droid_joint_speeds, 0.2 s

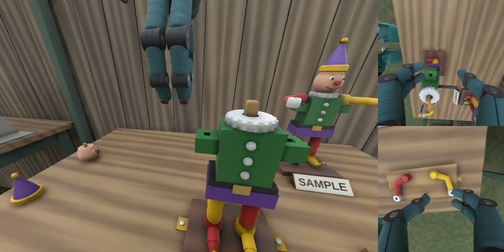R joints 91 92 -89 114 -83 72 -61, 407 -359 928, 0 1 -100, 20 -98 0, 40, tips 0 -29 146, 12 28 147, -12 27 147. L joints 113 66 -82 123 -69 82 94, 358 129 1041, -2 -3 -100, 97 26 -2, 60, tips 0 39 146, 12 -38 147, -12 -38 147. Torso joints 470. Base. Head 25 22. Camera 192 40 1058, 84 39 -38, 42 -91 0

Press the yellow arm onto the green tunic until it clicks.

[-0.14, -0.18, 0.08, -0.11, -0.07, -0.04, -1.48, 0.68, 0.000, 0.000, 0.000, 0.000, 0.000, 0.000, 0.000, 0.000, 0.000, -0.25, 0.69, -0.01, 0.21, -0.12, 0.07, -0.52, 0.52, 0.000, 0.000, 0.000, 0.000, 0.000, 0.000, 0.000, 0.000, 0.000, 0.001, 0.000, 0.000, 0.00, 0.00, 0.00]
